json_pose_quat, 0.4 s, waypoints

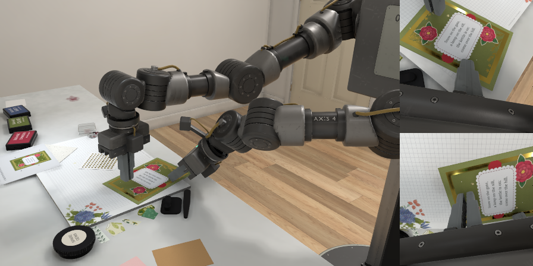R 731 -321 37, 1 -5 -100, -96 -26 1, 4. L 627 -277 22, 37 -63 -69, -86 -51 0, 0. Camera 1020 387 473, -53 -75 -40, -82 57 0
{"right": {"position": [0.731, -0.321, 0.037], "rotation": [0.016, 0.794, -0.607, 0.016], "gripper": 0.004}, "left": {"position": [0.627, -0.277, 0.022], "rotation": [0.195, 0.796, -0.457, 0.345], "gripper": 0.000}}

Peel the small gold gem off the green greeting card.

{"right": {"position": [0.731, -0.321, 0.064], "rotation": [0.017, 0.795, -0.607, 0.015], "gripper": 0.006}, "left": {"position": [0.627, -0.276, 0.014], "rotation": [0.192, 0.799, -0.458, 0.339]}}
